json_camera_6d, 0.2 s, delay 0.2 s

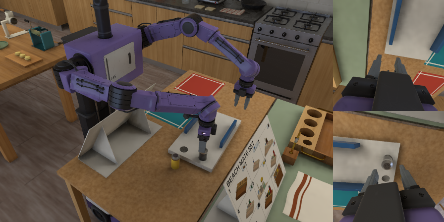R 163 147 1128, 0 79 61, -27 59 -76, 62. L 382 -32 1302, -1 79 62, -85 -33 41, 40. Base. Camera 1724, 0 -79 -61
{"right": {"position": [0.163, 0.147, 1.128], "rotation": [0.961, 0.172, -0.215, -0.275, 0.589, -0.760], "gripper": 0.062}, "left": {"position": [0.382, -0.032, 1.302], "rotation": [-0.529, 0.520, -0.671, -0.849, -0.329, 0.414], "gripper": 0.040}, "base": [0.000, 0.000, 0.000]}

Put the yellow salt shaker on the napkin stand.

{"right": {"position": [0.074, 0.153, 1.105], "rotation": [0.996, -0.044, 0.077, 0.088, 0.619, -0.781], "gripper": 0.066}, "left": {"position": [0.381, -0.032, 1.302], "rotation": [-0.529, 0.521, -0.670, -0.849, -0.328, 0.414], "gripper": 0.040}, "base": [0.000, 0.000, -0.001]}
